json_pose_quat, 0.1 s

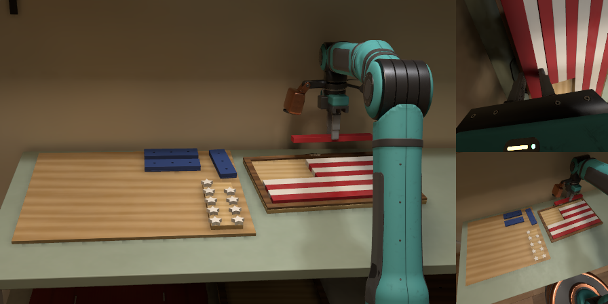R 816 162 96, -14 -8 -99, -92 -35 16, 27. Camera -910 201 823, 89 14 -43, 17 -98 5
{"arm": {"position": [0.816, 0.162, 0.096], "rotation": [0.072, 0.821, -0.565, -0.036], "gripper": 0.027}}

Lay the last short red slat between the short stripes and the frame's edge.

{"arm": {"position": [0.827, 0.128, 0.069], "rotation": [0.074, 0.821, -0.565, -0.033], "gripper": 0.020}}
